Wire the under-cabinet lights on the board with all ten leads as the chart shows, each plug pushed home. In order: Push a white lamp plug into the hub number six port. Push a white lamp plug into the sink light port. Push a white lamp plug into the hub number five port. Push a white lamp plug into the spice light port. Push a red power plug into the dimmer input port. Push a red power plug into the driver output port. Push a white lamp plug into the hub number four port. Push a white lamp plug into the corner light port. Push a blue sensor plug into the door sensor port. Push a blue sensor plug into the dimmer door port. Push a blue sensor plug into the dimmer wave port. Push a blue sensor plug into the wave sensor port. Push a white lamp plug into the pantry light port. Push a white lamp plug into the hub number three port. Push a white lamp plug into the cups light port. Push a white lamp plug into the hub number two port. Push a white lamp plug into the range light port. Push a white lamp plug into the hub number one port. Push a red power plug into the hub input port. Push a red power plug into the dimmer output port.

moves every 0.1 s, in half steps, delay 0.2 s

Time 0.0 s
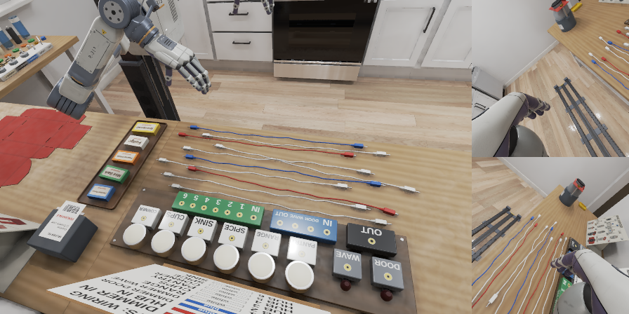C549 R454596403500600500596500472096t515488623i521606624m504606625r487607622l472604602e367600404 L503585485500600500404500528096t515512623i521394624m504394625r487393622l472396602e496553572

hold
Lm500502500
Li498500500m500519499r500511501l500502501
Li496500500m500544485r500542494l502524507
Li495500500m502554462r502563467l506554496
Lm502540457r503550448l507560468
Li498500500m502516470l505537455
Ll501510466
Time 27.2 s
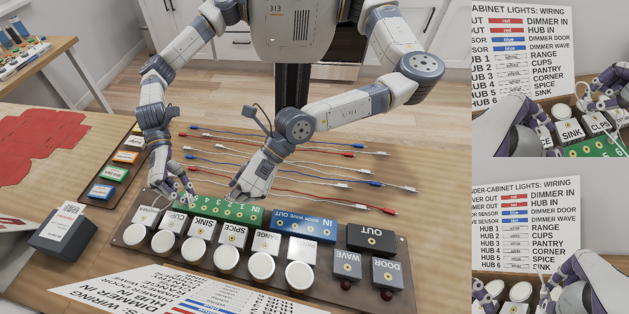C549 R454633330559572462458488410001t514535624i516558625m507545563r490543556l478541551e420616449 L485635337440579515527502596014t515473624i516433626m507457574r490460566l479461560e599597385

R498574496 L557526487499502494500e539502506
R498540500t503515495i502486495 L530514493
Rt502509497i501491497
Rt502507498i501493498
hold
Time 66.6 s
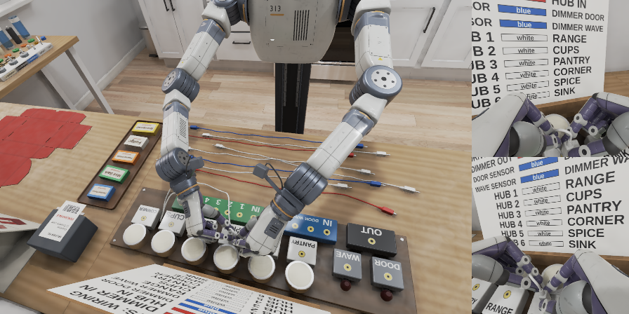C549 R475654319573567484472507404002t513534625i516556627m507545563r490543556l478542551e439618433 L481652314436574519528500596000t515458626i516447626m507457574r490460566l478461559e575607389

Rt503522493i503482493 Lm500500497r500500497l501499497
Rt503520494i502484494 Lm500500497r500500497
Rt503522493i503482493 Li503515495m500500497r500500497l500500498
Rt504523492i504480492 Lm500500497r500500497l500500498
Rt504525491i504478491 L506502499m500500497r500500497l500500498
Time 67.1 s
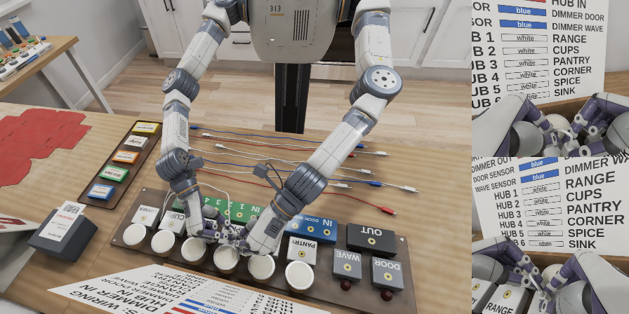C549 R475654319573567484472507404002t513532626i516554626m507545563r490543556l478542551e439618433 L481652314436574519528500596000t515456625i516446626m507456570r490460562l479460556e575607389

Rt504526491i504477490 L514504501m500500497l500499498
L524506500m500500497r500499498l500499498
Rt504523493i503479492 L528506499m500500497r500499498l500499498
Rt503517495i501485495 L528506499m500499498l500499498
Rt502514496i501486495 L524506500m500499498r499499499
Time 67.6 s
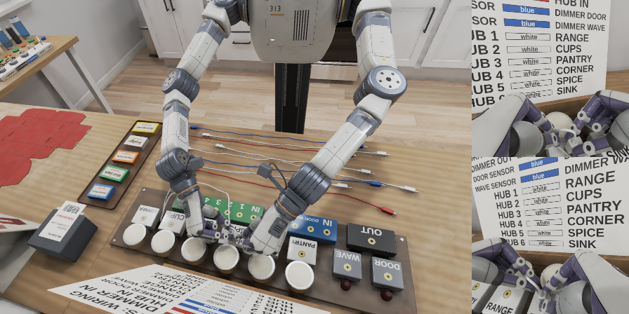C549 R475654319573567484472507404002t513533626i518555627m507545563r490543556l478542551e439618433 L484653314436574518528500596000t516457626i518447626m507456565r490459558l479459553e578607388

Rt503517495i502485495 L516504499m500499499
Rt503519494i503483494 Lr499499499
Rt503522493i503482493 Lr500498499
Rt503524492i503480492
Rt503522493i502483493
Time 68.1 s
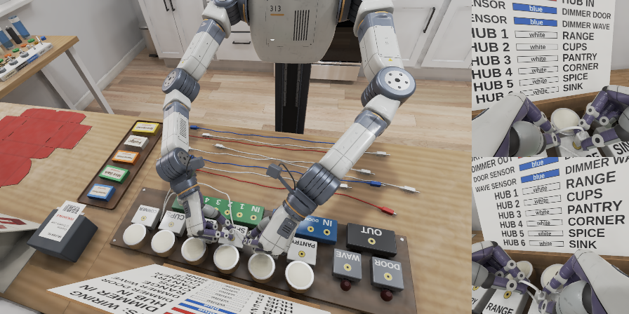C549 R475654319573567484472507404002t513532626i517554626m507545563r490543556l478542551e439618433 L488654314436574519528500596000t516457626i518447626m507455563r490458556l478458551e583608388

R500502500t504529489i503476489
R500506500t504528490i504476489
R500512500t505530489i505473488
R498518500t505532487i506470486
R500520500
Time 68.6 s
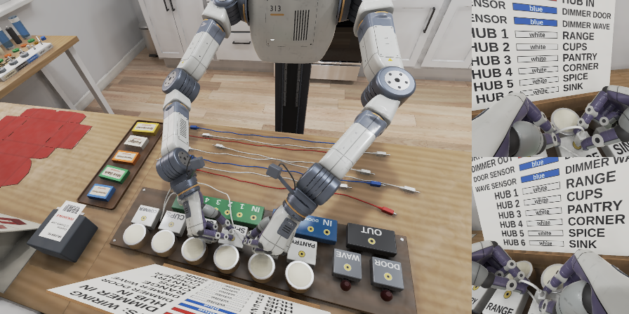C549 R475654319573567484472507404002t513533626i516554626m507545563r490543556l478542551e439618433 L488654314436574519528500596000t516457626i518447626m507455563r490457556l478458551e583608388

R500524500
R500524500
R500526500
R500526500
hold
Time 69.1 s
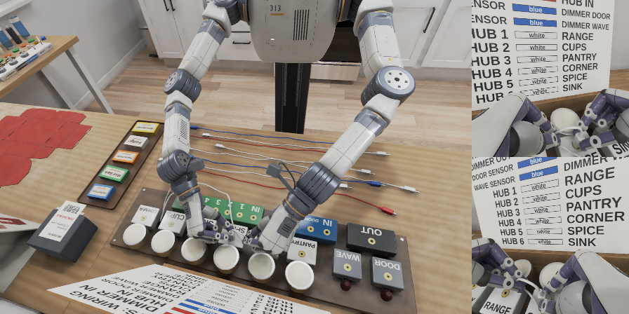C549 R475656319573566483472506404001t514533626i516554626m507545563r490543556l478542551e440619433 L488653315436574518528500596000t516457626i518447626m507455563r490457556l478458551e583608388

hold
hold
R502510500t503525491i504477490 Lt501484495
R502502502t501509498i501492498 Lt500492497i500508497m500501502r500501502l500501501
R502500500t500499500i500501500 Lt499506499i498496499m500500505r500501504l500501503
R502498500t500497500i499503500 Lt499515499i497485500m500501508r500503507l501503506
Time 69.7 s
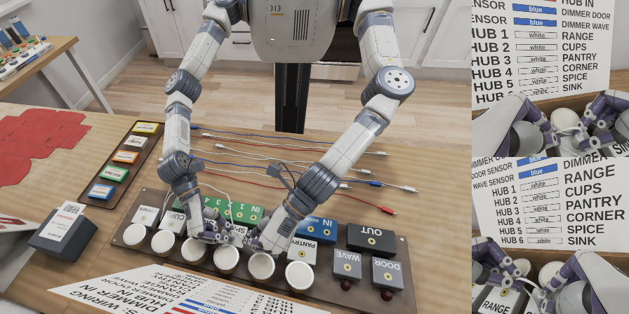C549 R475657319573567483472507404002t514533626i517555627m507545563r490543556l478542551e440620433 L488653315436574518528500596000t516457626i518446626m507455563r490457556l478458551e583608388

Rt500495500i499505500 Lt500516499i498485499r500502507l501502507
R500498502t501490498i498516498m500499505r500498503l501498503 L502498500r500501505
R490488503t501493499i498518497m500498507r500499503l501497504 L508488499t500505500i500497500m500500502
R476472506500500502500t501499499i499512497m499499508r500498506l500499504e476482506 L520472498498502498500t500501500m500500502r500500502
R457442510501500506500i500501500r500499503l500499503e461464510 L540444496495502490500i500501500m500500502r500500501
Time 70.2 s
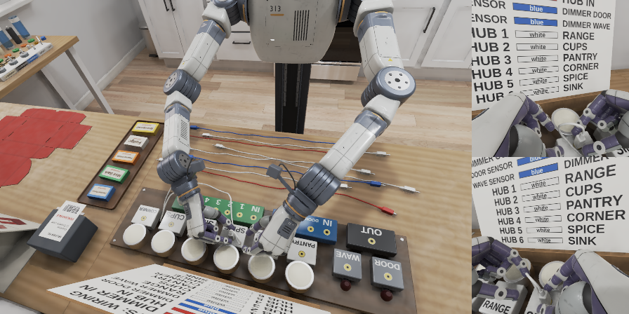C549 R475657319573567484472507404014t514525625i515563627m507544566r490542558l479540553e440619433 L488654314436574519528500596013t515473625i515433625m507456571r490460565l479461559e583608388

R445416515503500514500t500503500m500501503 L556424501492504481500m499500502
R440394524506500524500i500495501m500500502r500500502l501500502 L575422509487506473500
R447396535509500531500t500501500i500497500m500500502l501500503 L584440520485510467500m500500501e582432492
R461428554511500537500m500500502r500500502 L597466525483510465500
R470462569512500541500r500500502 L605484526485510465500
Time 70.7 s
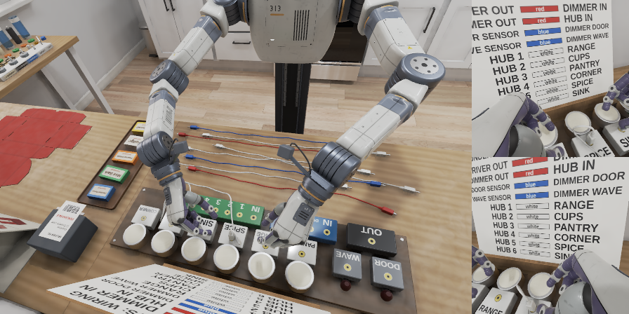C549 R463639324563576486471506404014t515526625i515568626m506543573r490541563l479539558e429608436 L502639315449585515532503595013t515473625i515433625m506457574r490460566l479461559e598596385

R475486581512500543500 L609496530485510465500
R478494586512500541500e448464549 L609496532485510465500
R480496588514500541500r500499501 L607498532485510463500
R480498588514500541500 L609500532485510463500
R482500586514500541500 L609502530485510463500
